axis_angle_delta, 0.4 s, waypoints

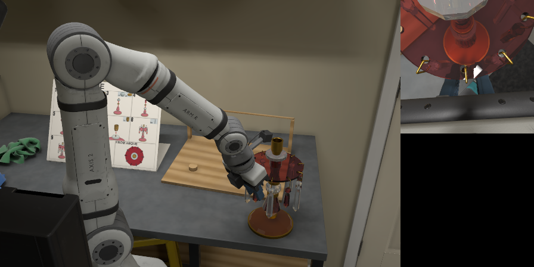R 322 -315 966, 31 -28 -91, -66 -75 1, 23. Camera -516 -348 1607, 85 18 -49, 20 -98 -2

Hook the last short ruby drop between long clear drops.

position: -2.7 2.7 5.1; rotation: 0.50 0.64 0.59 7.8
